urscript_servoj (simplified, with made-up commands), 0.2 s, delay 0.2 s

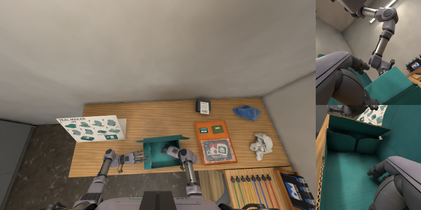R joints -27 -6 89 46 -61 -78, 146 -86 820, -22 23 -95, 54 84 8, 96, tips 9 -12 122, 26 105 125, 5 106 125, -15 99 124, -40 102 103. L joints -18 13 61 113 -97 -135, 128 107 913, 11 -87 -48, -6 48 -88, 78, tips 17 -13 128, 26 -106 124, 5 -106 125, -16 -106 122, -39 -99 104. Torso joints 706. Base. Head 0 69. Camera 216 -1 1793, 36 0 -93, 0 -100 0
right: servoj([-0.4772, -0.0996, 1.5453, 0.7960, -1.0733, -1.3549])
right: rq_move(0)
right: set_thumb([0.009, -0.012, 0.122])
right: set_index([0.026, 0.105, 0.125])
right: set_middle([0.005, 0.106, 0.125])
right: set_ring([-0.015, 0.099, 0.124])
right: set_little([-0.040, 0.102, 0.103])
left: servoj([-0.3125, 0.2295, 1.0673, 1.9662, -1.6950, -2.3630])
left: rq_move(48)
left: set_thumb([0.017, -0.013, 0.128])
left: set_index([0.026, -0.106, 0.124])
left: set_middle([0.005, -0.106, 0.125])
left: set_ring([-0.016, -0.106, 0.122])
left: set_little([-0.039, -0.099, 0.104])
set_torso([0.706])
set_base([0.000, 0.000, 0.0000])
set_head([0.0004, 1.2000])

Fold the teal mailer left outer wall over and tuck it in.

right: servoj([-0.4502, -0.0938, 1.4683, 0.8215, -1.0638, -1.3674])
right: set_thumb([0.018, -0.008, 0.123])
right: set_index([0.026, 0.106, 0.125])
right: set_ring([-0.015, 0.103, 0.123])
left: servoj([-0.3089, 0.2314, 1.0564, 1.9769, -1.7109, -2.3672])
left: rq_move(0)
left: set_thumb([0.016, 0.008, 0.124])
left: set_middle([0.005, -0.107, 0.125])
left: set_little([-0.039, -0.100, 0.104])
set_torso([0.704])
set_head([-0.0013, 1.2000])
